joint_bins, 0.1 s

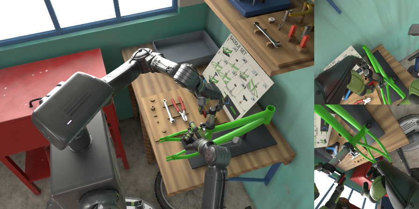R joints 52 22 -50 106 92 -69 148, 399 105 1064, -15 98 10, -6 9 -99, 8, tips 17 31 106, 18 63 108, 7 43 74, -10 40 66, -22 39 59. L joints 86 38 -65 113 60 -99 66, 496 127 1098, -1 0 -100, -100 -1 1, 52, tips 16 -13 125, 23 -80 125, 6 -79 125, -10 -43 56, -22 -42 51. Torso joints 438. Base. Camera 153 -462 1898, 14 64 -75, 96 -28 -5

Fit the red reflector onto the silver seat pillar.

128 128 128 128 128 128 128 20 128 128 128 128 128 128 128 128 128 128 128 128 128 128 128 127 129 127 128 127 129 128 98 128 128 128 128 128 128 128 128 128 128 128 128 128 128 128 128 128 128 128
